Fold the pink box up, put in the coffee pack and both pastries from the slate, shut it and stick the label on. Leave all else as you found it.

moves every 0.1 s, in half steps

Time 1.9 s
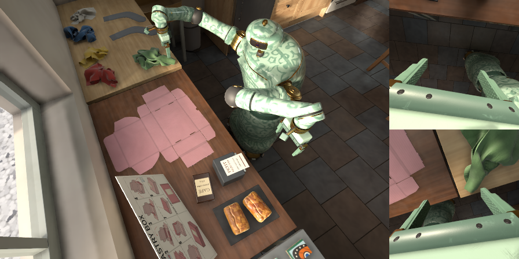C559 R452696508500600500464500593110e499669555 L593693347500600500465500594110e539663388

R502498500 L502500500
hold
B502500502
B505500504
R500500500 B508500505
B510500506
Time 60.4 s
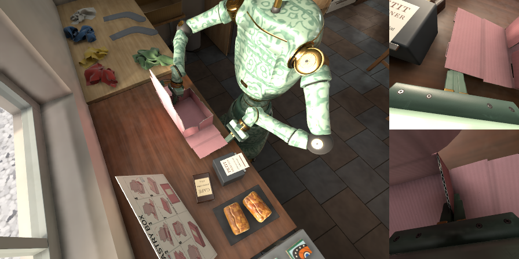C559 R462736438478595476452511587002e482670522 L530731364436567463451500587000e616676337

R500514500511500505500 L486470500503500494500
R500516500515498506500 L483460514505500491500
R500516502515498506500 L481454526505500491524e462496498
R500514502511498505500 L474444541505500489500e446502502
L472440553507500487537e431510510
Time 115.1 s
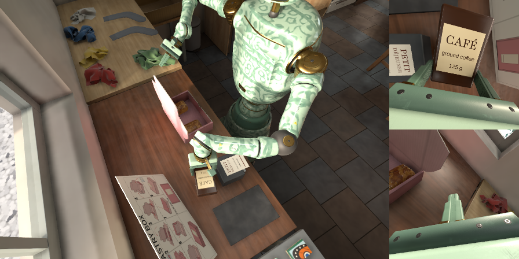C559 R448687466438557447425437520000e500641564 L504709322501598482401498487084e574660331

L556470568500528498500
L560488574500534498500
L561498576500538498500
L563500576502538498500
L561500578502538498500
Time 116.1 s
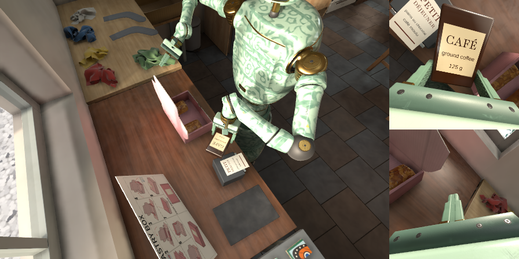C559 R448687466438557447425437520000e500641564 L526708364490598484414499551084e588660326

L463504588502538500500
L451506582500538500500
L442504577498538500500
L440502575500538500500e429524550
L440502575500538502500
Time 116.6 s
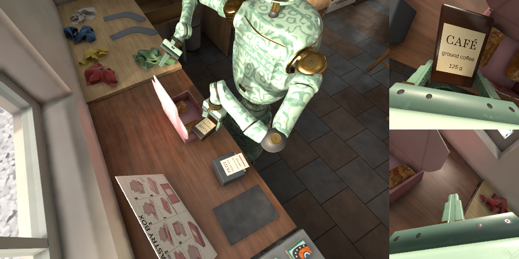C559 R448687466438557447425437520000e500641564 L514709383487598488434501575084e569666337

L440504577500536502500
L436504579500524502500
L434504582500512502500e436514573
L438508581
L448514576
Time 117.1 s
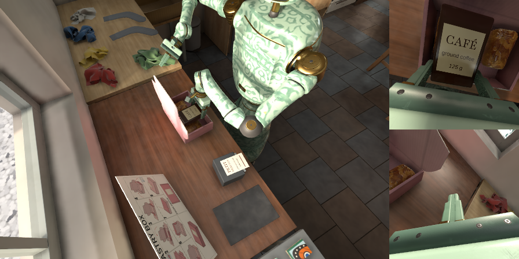C559 R448687466438557447425437521000e500641564 L496712406486599491449501586084e552670355

L463516562
L475514545
L488508523
hold
hold
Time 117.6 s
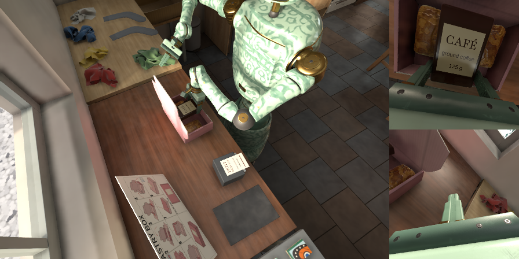C559 R448687466438557447425437520000e500641564 L491714414485598491449500586084e546671364

L500498500
L500504500
L500530502502500502500
L502556502504500504500e527550507
L502568504507500505500e533556508
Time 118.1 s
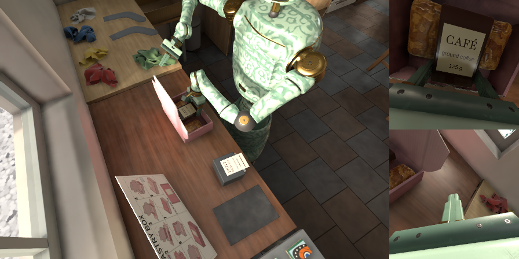C559 R448687466438557447425437520000e500641564 L491722414484598493449498586084e548676365

L502566502507498505500
L500556502505498506500
L502544500504500504500
L502526500
L500512498502500502510
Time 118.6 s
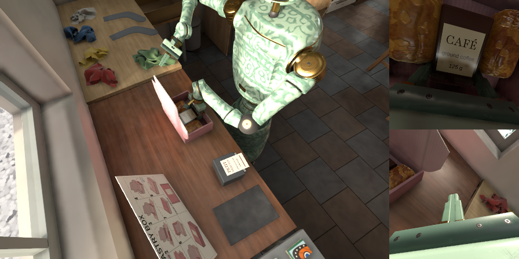C559 R448687466438557447425437520000e500641564 L491734414481598497449493586084e554684366

L500502500
L500500500
L500496500500500500500
hold
hold
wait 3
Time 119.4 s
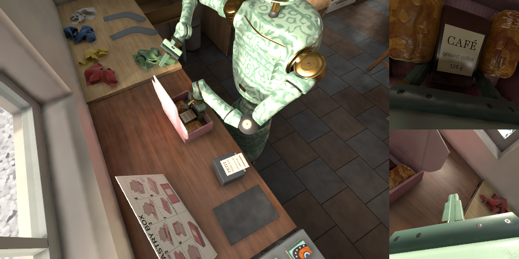C559 R448687466438557447425437520000e500641564 L491734414481598497449493586094e554684366

R502494500 L502494502
R502482500e504486502 L502482500e504482504
R502464500e506472501 L500464500e507462507
R502450502e508464503 L500450500498500502500e507450507
R502442502500500502500e508466503 L502442502e505448506
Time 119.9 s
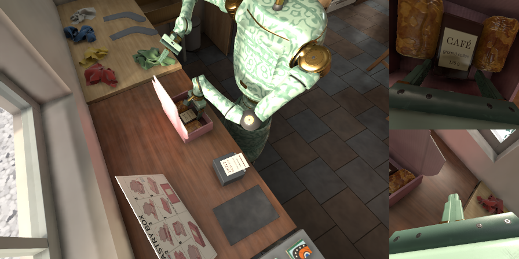C559 R448678466437557447425437521000e501636564 L491725414480598496449493586094e555678367

R500448500e506468501 L500448500500500500500e505450506
R500456498e506468499 L500456500e507454507
R500458500e504468500 L502460500e509456509
R500460500e506470499 L502460500e509456509
R500468500e506474499 L500468500e509460511
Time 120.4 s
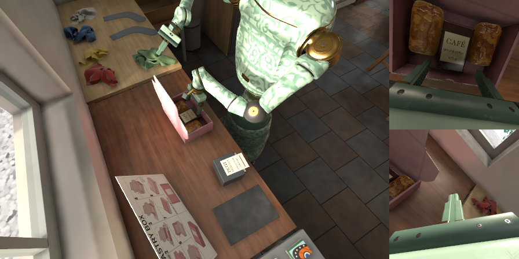C559 R448667466437557447425437521000e502628564 L491714414481598496449493586094e557665369

R500482498500500498500e504488498 L500484500e509476511
R500496500e502500498
hold
hold
L500496500500500500500
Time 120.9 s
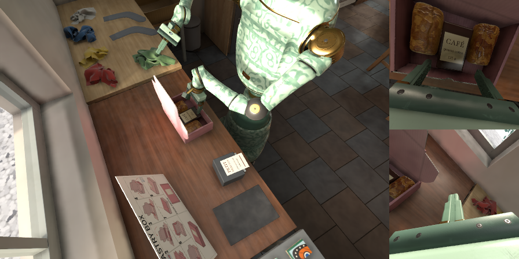C559 R448666466438558447425438521000e503627564 L491713414481598497449493586094e558663371

L502496500
L512480477498502500500
L524458443496504500503
R506492479504498514500 L528452425486518502500
R513482452506498534500 L522458423472536501500
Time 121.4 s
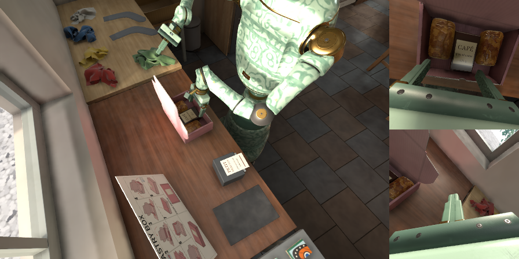C559 R448665463434554447429432519000e502628563 L496705403479597492457499590097e561660362

R517476436507500544500 L514464424462548502500
R517474432507500547500 L508466425460552502503
R517474432507500547500 L508466423458552503500
R517474432505500548500 L510466424458552503500
R517474432505500548500 L510464424460550502500
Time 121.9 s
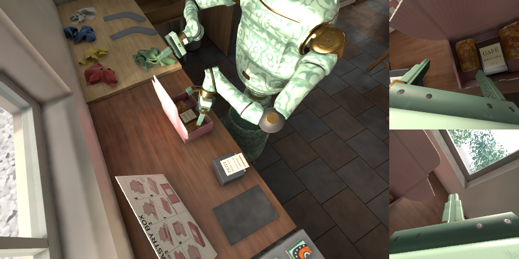C559 R452659445418525449463408514000e496648548 L498696383467589469502533594100e566653350

R517474434507500547500 L510466426460550502504
R517476432507500547500e492550428 L508466427460550502500
R517478432505500548500e492538430 L508468425460550502500
R514482430505500546500 L500466426460550504500
R512486428507500542500 L490468427460550504503
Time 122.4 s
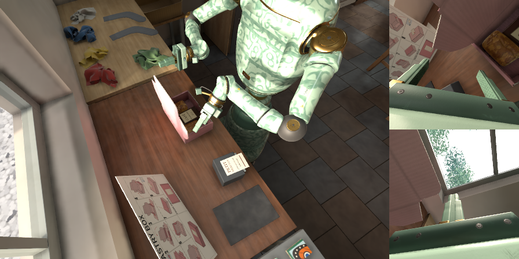C559 R456653427414493450504400508000e494661528 L499688364448575459538563567108e578646338

R510492426505498528500 L475472432460550504500
R508498425501498512500 L457474438460550504500
R507502431 L442480448468540503500
R503504439e497508438 L429484455480524502500
R497508456e497500456 L432490467492510501500
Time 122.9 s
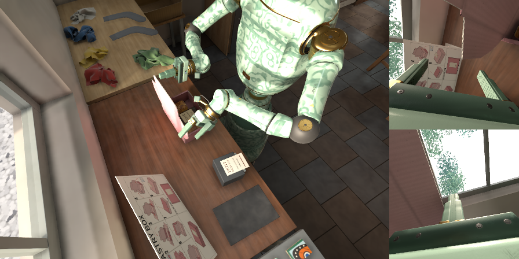C559 R458653409415486449513401507000e494666510 L485683349433563460554578532107e583639332

R491514471e499500472 L443492478
R491510487 L467494490
R498506496 L488498497
R500500500
hold
hold
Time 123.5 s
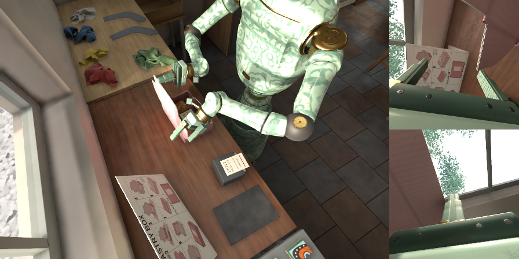C559 R456655406415486449512401507000e493666506 L479682347433563460554578532107e579638334

hold
hold
R502498504
hold
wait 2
R500500500
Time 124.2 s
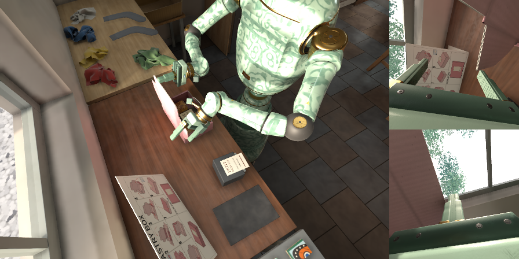C559 R456655407415486449512401507000e493666507 L479682347433563460554578532107e579638334

R498504498
R496508496
R498508498
R500508500
R502510500
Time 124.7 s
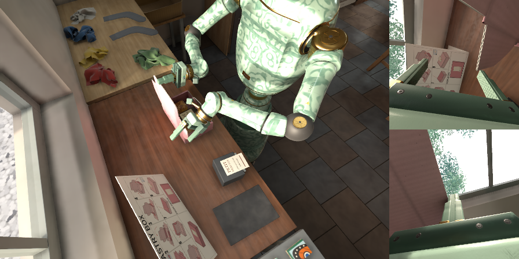C559 R456657406415486449512401507000e494666506 L479682347433563460554578532107e579638334

R500510500
R500500500
hold
R502498500
hold
hold
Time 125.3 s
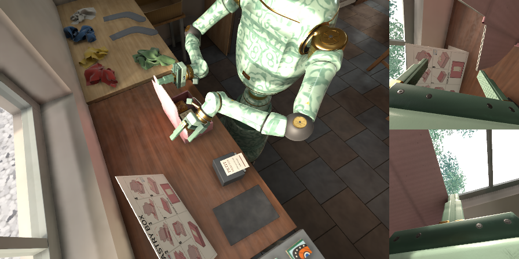C559 R456658406415486449512401507000e494666506 L479682347433563460554578532107e579638334

hold
R504500504
R528502517
R552508531
R556514532
R543520525
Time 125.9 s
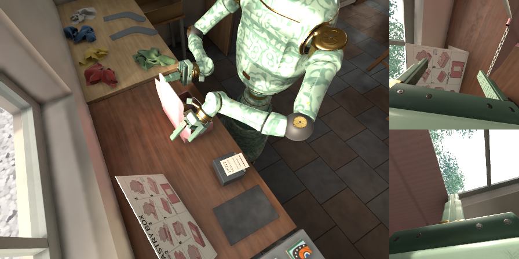C559 R464658411415485449513401507000e497670510 L480682347433563460554578532107e579638334

R528528517
R517538510
R513554509e511510509
R511572507
R502588504
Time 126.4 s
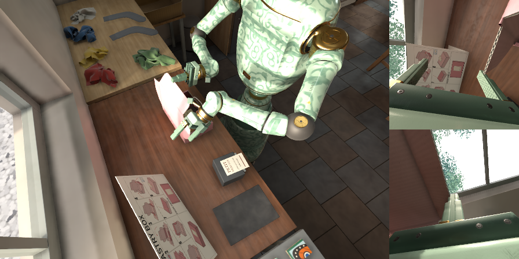C559 R470666415415484449514401508000e501673513 L480682347433563460554578532107e579638334

R496576498
R494560497
R489544495
R485534494
R485528494
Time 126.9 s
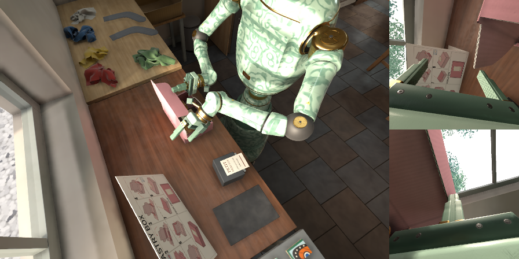C559 R468679414415485449513401507000e504676512 L480682347433563460554578532107e579638334

R489520495
R492514497
hold
hold
hold
